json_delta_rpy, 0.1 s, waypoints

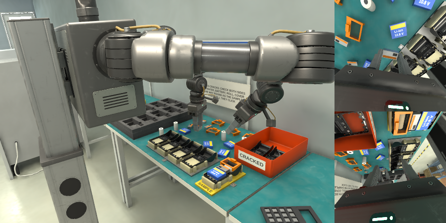R 478 -183 171, -18 57 -80, -96 -29 0, 61. L 488 63 91, 0 0 -100, -88 -47 0, 41. Base. Camera -121 -793 553, 44 83 -34, 87 -49 -8

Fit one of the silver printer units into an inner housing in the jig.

{"right": {"position": {"x": 16.0, "y": 43.6, "z": -56.6}, "rotation": {"roll": -19.2, "pitch": -6.2, "yaw": 7.3}}, "left": {"position": {"x": -29.0, "y": -17.8, "z": 5.4}, "rotation": {"roll": 0.0, "pitch": -0.1, "yaw": -26.4}, "grip": 0.28}, "base": {"forward": 0.0, "left": 0.0, "turn_left": -0.1}}
